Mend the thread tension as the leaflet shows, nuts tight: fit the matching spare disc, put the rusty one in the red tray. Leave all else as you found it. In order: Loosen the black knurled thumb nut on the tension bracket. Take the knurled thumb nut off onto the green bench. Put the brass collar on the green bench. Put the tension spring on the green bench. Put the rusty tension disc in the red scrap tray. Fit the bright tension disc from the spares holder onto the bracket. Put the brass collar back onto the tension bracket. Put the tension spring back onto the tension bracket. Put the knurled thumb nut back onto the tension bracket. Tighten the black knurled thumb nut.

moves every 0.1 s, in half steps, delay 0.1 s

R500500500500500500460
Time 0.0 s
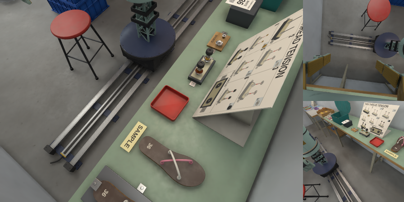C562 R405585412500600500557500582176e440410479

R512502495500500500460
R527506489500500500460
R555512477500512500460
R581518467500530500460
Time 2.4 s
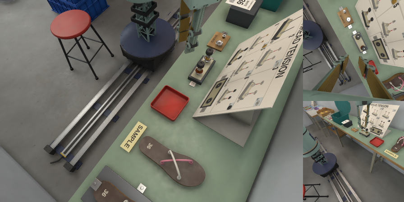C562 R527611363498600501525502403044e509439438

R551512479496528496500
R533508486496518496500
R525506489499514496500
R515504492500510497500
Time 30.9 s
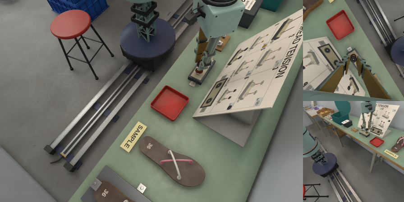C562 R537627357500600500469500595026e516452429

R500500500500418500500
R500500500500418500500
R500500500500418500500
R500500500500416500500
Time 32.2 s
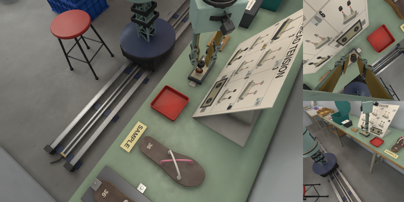C562 R537627357500600500400500491036e515451429

R500500500500568500500
R500500500500584500500
R500500500500584500500
R500500500500584500500
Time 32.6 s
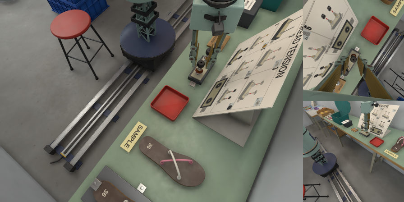C562 R537627357500600500405500530036e515451429

R500500500500582500500
R500500500500582500500
R500500500500584500500
R500500500500584500500
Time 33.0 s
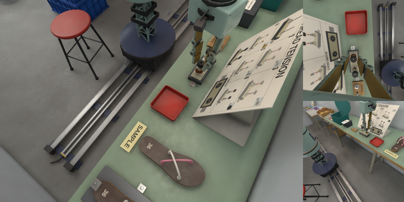C562 R537627357500600500446500584036e516451429

R500500500500582500500
R500500500500582500500
R500500500500584500500
R500500500500584500500
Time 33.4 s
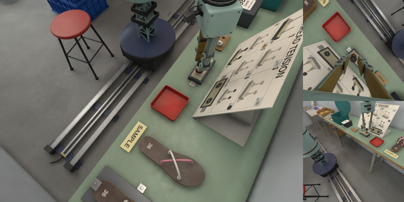C562 R537627357500600500497500600036e516451429

R500500500500582500500
R500500500501582499500
R500500500501584499500
R500500500500584500500
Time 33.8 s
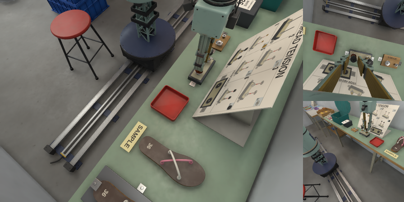C562 R537627357500600500556500583036e516451429

R500500500500582500500
R500500500500582500500
R500500500500582500500
R501500501500582500500
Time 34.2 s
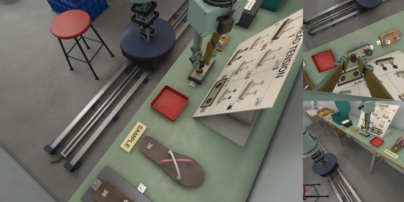C562 R537627357500600500594500535036e515451429

R500500500500584500500
R500500500500584500500
R500500500500582500500
R500500500500582500500
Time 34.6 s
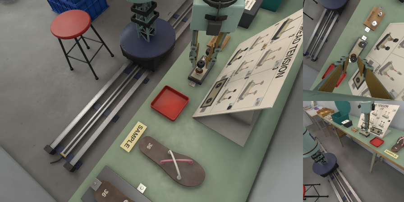C562 R537627357500600500594500467036e516451429

R500500500500584500500
R500500500500584500500
R500500500500582500500
R500500500500582500500
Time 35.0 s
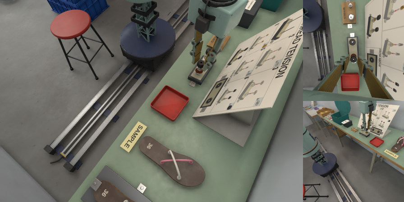C562 R537627357500600500563500423036e516451429

R500500500500582500500
R500500500500584500500
R500500500500576500478
R500500500500546500500
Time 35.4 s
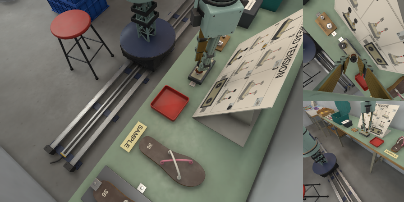C562 R537627357500600500500500400036e516452429

hold
hold
hold
hold
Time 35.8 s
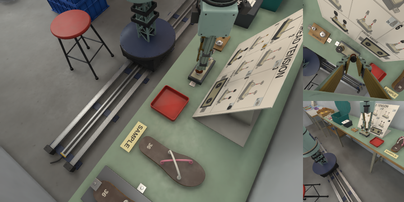C562 R537627357500600500487500401026e516452429

R500500500500492500500
R500500500500462500500
R500500500500432500500
R500500500500418500500
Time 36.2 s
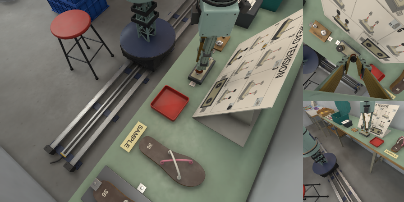C562 R537627357500600500505500400026e516452429

R500500500500418500500
R500500500500418500500
R500500500500416500500
R500500500500416500500
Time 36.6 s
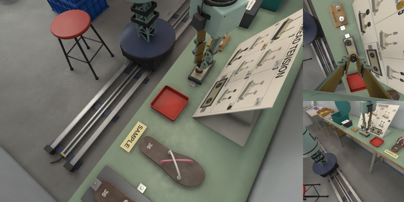C562 R537627357500600500556500417026e516451429

R500500500500418500500
R500500500500418500500
R500500500500416500500
R500500500500416500500
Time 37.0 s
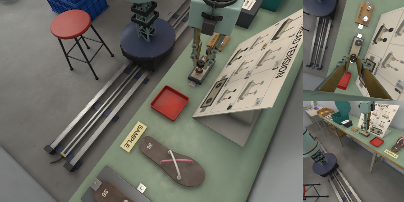C562 R537627357500600500596500472026e516451429

R500500500500418500500
R500500500500418500500
R500500500500416500500
R500500500500416500500
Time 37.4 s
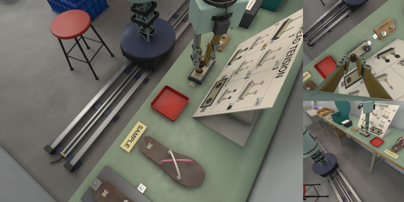C562 R537627357500600500594500533026e516451429

R500500500500418500500
R500500500500418500500
R500500500500416500500
R500500500500416500500
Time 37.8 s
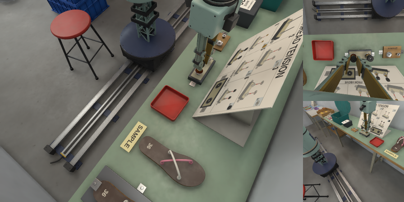C562 R537627357500600500557500582026e515451429

R500500500500418500500
R500500500500418500500
R500500500500416500500
R500500500500416500500
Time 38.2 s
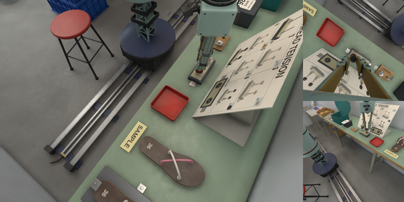C562 R537627357500600500499500600026e515451429

R500498500500416500500
R500498500500418500500
R500498500500418500500
R500496500500418500500
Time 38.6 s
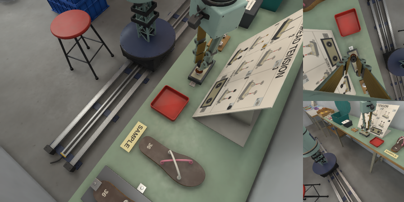C562 R537627357501600500441500581026e515451429

R500496500499416501500
R500496500499416501500
R500494500500416500500
R500494500501418501500
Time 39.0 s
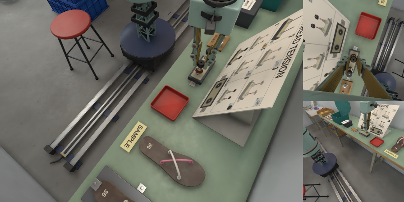C562 R537627357500600499405500531026e515451429

R500494500501428501500
R500494500500458500500
hold
hold
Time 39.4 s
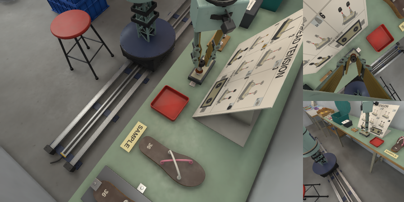C562 R537626357500600500400500490026e515451429

R500500500500500500500
R500496500
R500480500
R496466501500502500500
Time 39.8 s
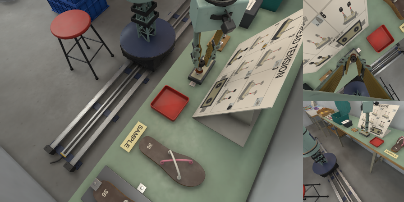C562 R537625357500600500400500490026e515450430

R478460506500504500500
R459468508
R438484512500504500500
R430504515
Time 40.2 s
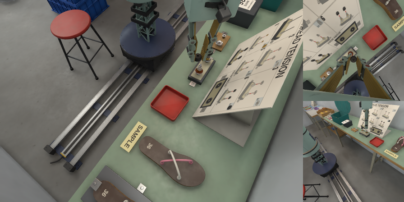C562 R531618358500600499400500492026e512445433

R437536514501504501500
R453560510501504501500
R470582506501506501500
R484588503
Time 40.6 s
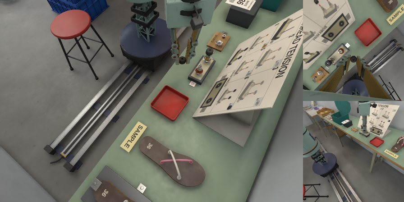C562 R518629361501600501400501496026e504449428

R496580501499504501500
R499564501
R500544500499502501500
R500532500497502500500
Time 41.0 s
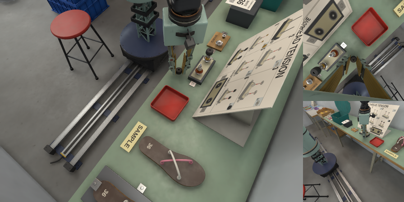C562 R518643361500600501400500498026e505457422

R500520500
R500512500499502499514
R500506500500500500500
R500502500
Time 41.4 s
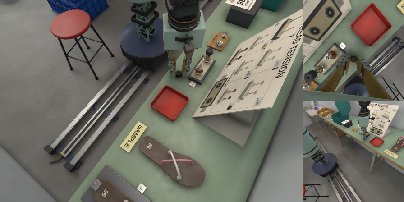C562 R518647361500600500400500499034e506461420

hold
hold
hold
R500482500
R500462500500500500485
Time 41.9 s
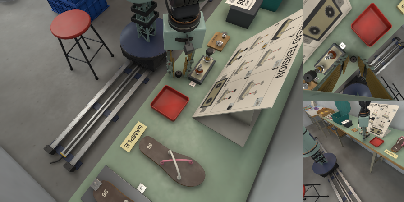C562 R518647361500600500400500499040e506461420

R501434501
R504420499
R511408498
R522410494
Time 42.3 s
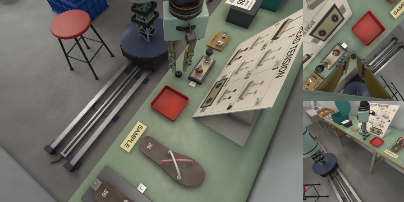C562 R518635361500600499400500499025e505452426

R539428492
R552450489
R566484486
R570510485
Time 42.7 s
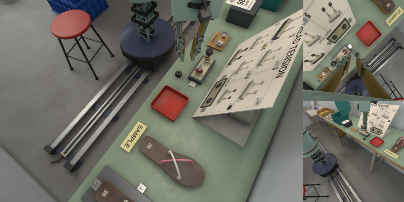C562 R525619359500600499400500499025e508444433

R554540489
R532556493
R513562496
R504560499
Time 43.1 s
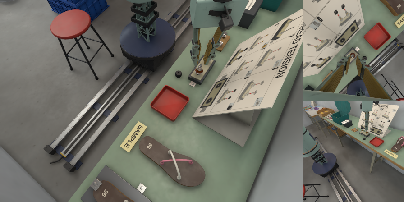C562 R536625357499600501400499499025e516451430

R499546501
R499530501
R500516500
R500512500
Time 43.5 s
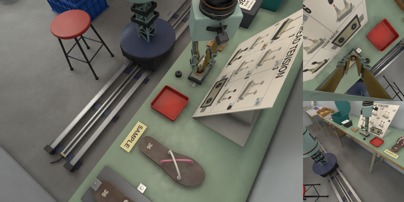C562 R537635357500600501400500499025e517457425

hold
R500506500500500500490
R500506500500500500490
R500506500500500500490
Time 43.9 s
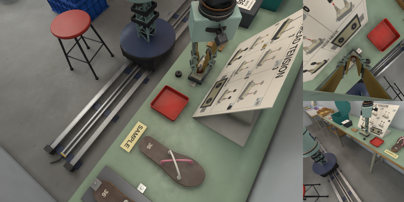C562 R537636357500600500400500499025e517457425

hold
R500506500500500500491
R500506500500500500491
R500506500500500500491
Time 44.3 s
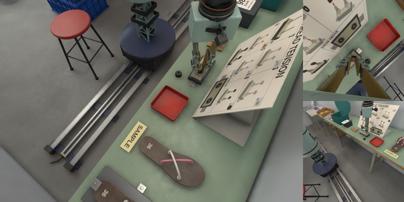C562 R537636357500600500400500499017e517457425

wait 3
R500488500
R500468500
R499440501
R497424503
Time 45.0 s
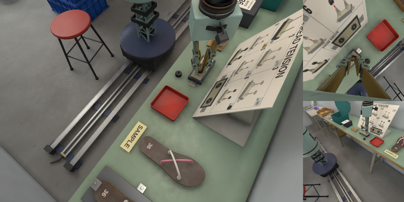C562 R537633357500600500400500499016e516455427

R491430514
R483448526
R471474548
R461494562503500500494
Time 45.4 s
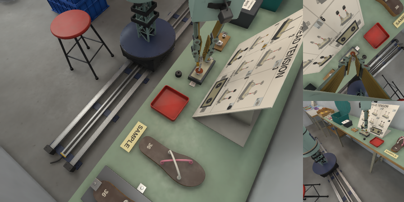C562 R535619361500600499400500499011e512443436

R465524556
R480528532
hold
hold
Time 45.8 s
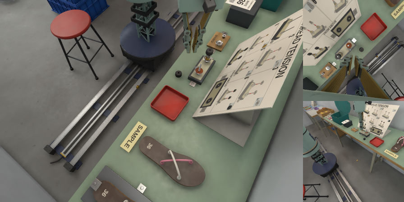C562 R529622370501600499400501499010e510441437

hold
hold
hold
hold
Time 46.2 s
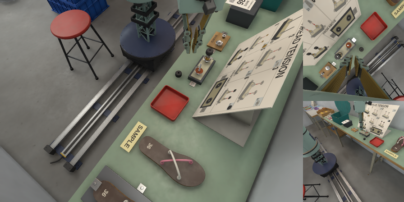C562 R529622370500600500400500499010e510441436

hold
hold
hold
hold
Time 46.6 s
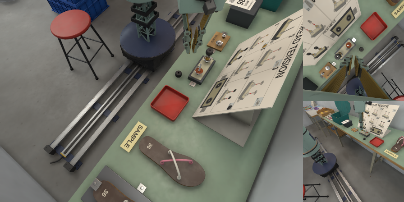C562 R529622370500600500400500499010e510441436

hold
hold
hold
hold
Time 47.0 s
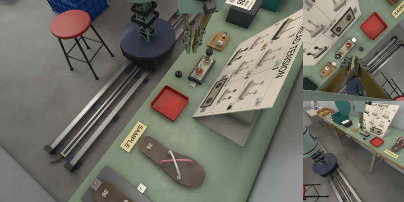C562 R529622370500600500400500499010e510441436

R483502502500504500540
R463502501500510500540
R436504501500518500540
R419506503500524500540
